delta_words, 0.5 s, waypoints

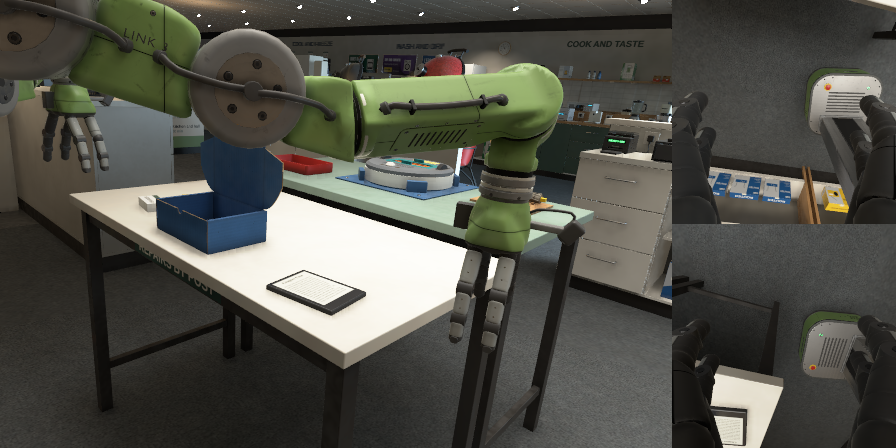R 206 262 543, -1 100 0, -45 0 -89, 126, tips 18 -72 147, 18 72 147, -18 72 147, -18 -72 147. L -524 183 965, 0 100 0, 83 0 -56, 126, tips 18 74 147, 18 -74 147, -18 -74 147, -18 74 147. Base. Camera 389, 2 28 96, 100 -7 0

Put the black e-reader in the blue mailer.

R away 1t500500500i500500500m500500500r500500500 L away 1 tipaway 0 B561646465
